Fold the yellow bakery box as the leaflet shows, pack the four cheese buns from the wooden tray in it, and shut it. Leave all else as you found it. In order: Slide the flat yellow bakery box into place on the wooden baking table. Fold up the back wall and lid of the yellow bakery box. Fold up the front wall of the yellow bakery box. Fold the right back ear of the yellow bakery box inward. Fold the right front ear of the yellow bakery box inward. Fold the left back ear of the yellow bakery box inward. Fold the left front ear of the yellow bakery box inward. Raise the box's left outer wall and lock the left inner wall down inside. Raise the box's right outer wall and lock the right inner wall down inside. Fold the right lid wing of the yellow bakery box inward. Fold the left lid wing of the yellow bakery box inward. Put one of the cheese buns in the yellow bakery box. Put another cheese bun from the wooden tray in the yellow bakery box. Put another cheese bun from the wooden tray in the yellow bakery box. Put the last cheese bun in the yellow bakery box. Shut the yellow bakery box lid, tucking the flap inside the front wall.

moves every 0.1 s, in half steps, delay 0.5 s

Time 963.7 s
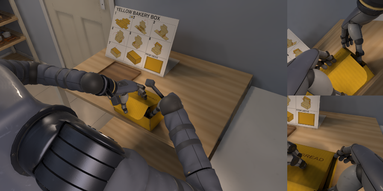C541 R510656412459584535566501575084t519497624i521596625m504596625r488597622l472597606e533630299 L484648412516598511423519439078t515498625i521406626m504406626r488409622l472408608e387618430

L502508500512500492500t500494500i500504500m500503500r499502500l500502501
Rt484502499 L502510500512500490500t500493500i500505500m500504500r499503500l500502501
Rt484502499 L502510502512500490500t500492500i500505500m500504500l500502500e488506498
Rt483502499i500499500 L501510504512500492500t501491499i500506500m500505500r500502500
L505508509512500492500t500492498i500506499m500505499
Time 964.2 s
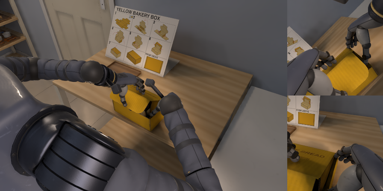C541 R510656412458584535566502575084t518497624i521597625m504596625r488597622l472597606e533630299 L483642414514599509424516437071t515494625i521409626m504408625r488410622l472408608e387616431

Rt483502498 L512510514507500493500i500505499m500506499r500507500l500506500
Rt482502497i501499500 L520508524502500498500t500498499i500505499m500506500r500510500l500510500
L524510528495500503500t500497500i500504500m500506501r500510500l500509500
Ri501498501 L522510528490500509500m500504500
Rt482502498i501497501 L516516523488500510500t500497500m500502500r500503500l500502500
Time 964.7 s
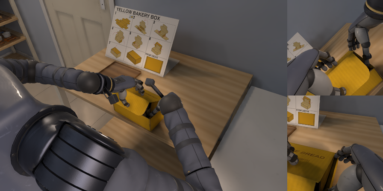C541 R510656413458584534566502575084t517498625i520596625m504596625r488597622l472597606e533630300 L484644415522595520426530440056t515485625i521416626m504413625r487414622l473413609e385618430

L511522516488500510500t499498500i500499500
Rt481502498 L505526507488500508500t499499500m500499500
L498530500488500508500e502498500
L496526497491500507500i500499500
Lt499496500
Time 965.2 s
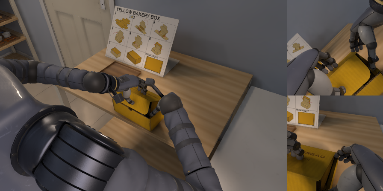C541 R510656413458584534566502575084t516497624i521597625m504596625r488597622l472597606e533630300 L488646420522595520426530440047t516484624i521423625m504422625r487425622l473423609e386618430

Ri501499500
Rt481501498 L502508502
Lt499495500
Ri501500500
Rt481501497
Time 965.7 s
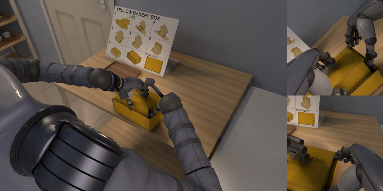C541 R510656413458584534566503575083t516498624i521595626m504596625r488597622l472597606e533630300 L488652420516598511424519438053t516490625i521421625m504421624r487426622l473424609e387617431

hold
Ri501501500 L502502502500500500500
hold
Rt481501497
hold
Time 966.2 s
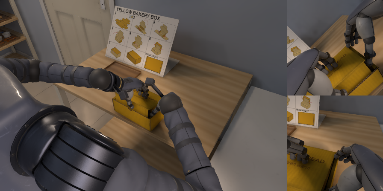C541 R510656413458584534566503575082t516498625i521595626m504596625r488597622l472597606e533630300 L488652420515598510424519438056t516491625i521421625m504421624r487426622l473424609e387617431

Rt481500497i501501500
Rt482500497i501502500 L502502502
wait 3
Rt482500498 Lm500501500r500499500
Rt483500498 Lt499500500i500495501m500496501r500493500l500496500
Lt499505499i500490500m500490500r500485500l500489500
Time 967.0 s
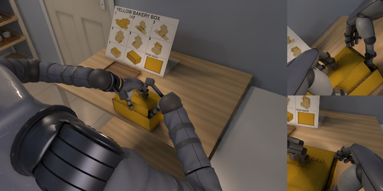C541 R510656413458584534566503575083t515498624i521595626m504596625r488597622l472597606e533630300 L488652420516598511424519437056t516491625i521421625m504421625r487426622l473424609e387617431

Ri499500500 Lt499508499i500488500m500488500r500485500l499483498
Lt499507500r500488500
Lm500496500
Lt500501500
Rt484501498
Ri500499500m501500500 L504502503498500502500
L504506503493500505500
L504506503490500509500
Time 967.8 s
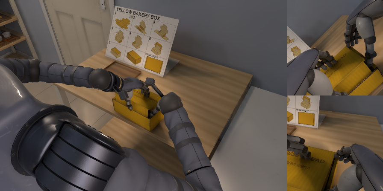C541 R510656413458584534566503575084t515497624i521597626m504596625r488597622l472597606e533630300 L488652420515598511424519437074t515498624i521409626m504409625r487410622l472408608e387617431

Rt484501499 L504504503490500510500
L504502503488500510500
L502502500488500510500
R497520495t485500498 L499504496490500509500
R497502495 L492506486491500507500i501500500
R502484490 L489506482493500505500
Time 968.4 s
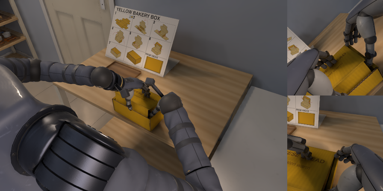C541 R510656413458584534566503575084t515497624i521596625m504596625r488597622l472597606e533630300 L488653420512599506424513437076t515499624i521408626m504408625r487407622l472406607e388617431

R519468473 L492504488
R531462461t505499500 L495506493m500503500
R531470459t512499501m499500500 L495512493
R523482469t512500501 L493520493
R512492488 L495522495m501504501
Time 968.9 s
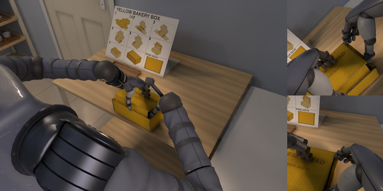C541 R509655412458585533566503575083t512498625i521596626m504596625r488597622l472597606e533630300 L487652419505600497423502436077t515499624i521407626m504407625r487407622l472406607e390615432

R502498498 L498520500
Lm501504501
L498510498
hold
Lm500503501
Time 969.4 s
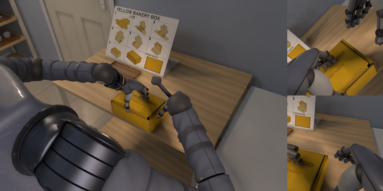C541 R516648404460585534566501575084t512497624i521596626m504596625r488597622l472597606e538624291 L486654416504600497423501436077t515499624i521408626m504406625r487407622l472406607e389617431

hold
hold
R502502500
Lm500503501
hold
hold
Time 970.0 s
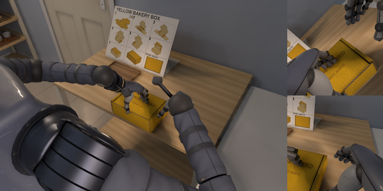C541 R516647403460585534566501575083t515498624i521596626m504596625r488597622l472597606e538623291 L486656417504600497423502436076t515499624i521408626m504408625r487407622l472406607e389617430

R504492487 L496486499
R509482471 L491462503e499476516
R513472458 L472448520496500499500m499500500
R517466450 L448452532494500497500m500498499
R511468457 L432462539494500497500
R507478469 L426468544495500495500
R505490485 L425474546495500495500m500499500
L425476546494500497500
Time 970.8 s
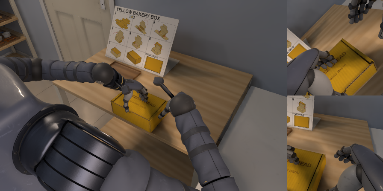C541 R518646400460585534566501575083t515498624i521596626m504596625r488597622l472597606e539621287 L485652417504600497423501436075t515499624i521408626m504410626r487407622l472406607e389615432

R500500500 L426474544492500497500
L428474543495500495500e409452489
L439478536497500495500
L455484529496500497500
L477492514
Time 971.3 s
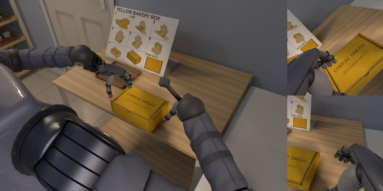C541 R521639390460585534566501575083t515498624i521596626m504596625r488597622l472597606e543613277 L467641427508599492423501436076t515499624i521408626m504408625r487407622l472406607e367607435

L495498505
hold
hold
hold
hold
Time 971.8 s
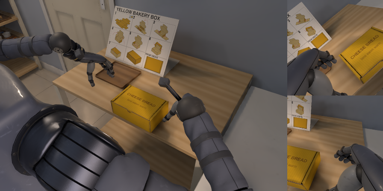C541 R521639390460585534566501575083t515498624i521596626m504596625r488597622l472597606e543613277 L451635437511599488423501436076t515499624i521408626m504408625r487407622l472406607e345597432

hold
hold
R498498500
hold
R500500500
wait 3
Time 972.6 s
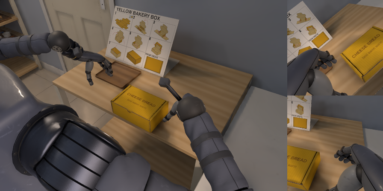C541 R521639390460585534566501575083t515498624i521596626m504596625r488597622l472597606e543613277 L449635438511599487423500436076t515499624i521408626m504408625r487407622l472406607e344596432

hold
hold
hold
hold
hold
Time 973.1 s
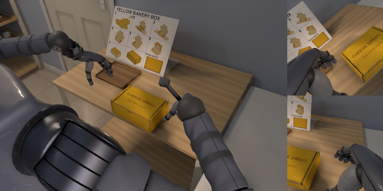C541 R521639390460585534566501575083t515498624i521596626m504596625r488597622l472597606e543613277 L449635438511599487423500436076t515499624i521408626m504408625r487407622l472406607e344596432

hold
hold
hold
hold
hold
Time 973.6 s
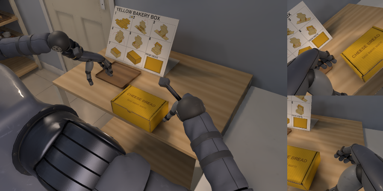C541 R521639390460585534566501575083t515498624i521596626m504596625r488597622l472597606e543613277 L449635438511599487423500436076t515499624i522408626m504408625r487407622l472406607e344596432

done
